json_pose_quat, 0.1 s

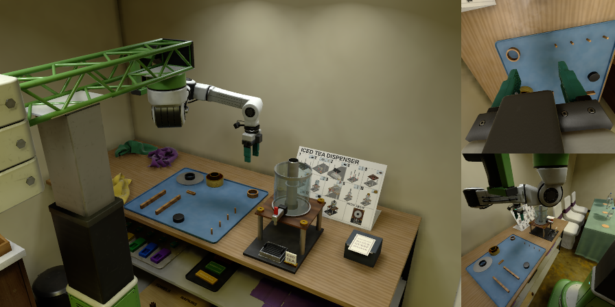R 708 -143 290, 0 0 -100, -100 1 0, 65. Base. Camera -749 -924 1073, 77 47 -42, 52 -86 -2
{"arm": {"position": [0.708, -0.143, 0.290], "rotation": [0.001, 0.704, -0.710, -0.001], "gripper": 0.065}, "base": [0.000, 0.000, 0.000]}

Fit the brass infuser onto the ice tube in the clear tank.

{"arm": {"position": [0.729, -0.099, 0.263], "rotation": [0.000, 0.705, -0.709, -0.001]}}
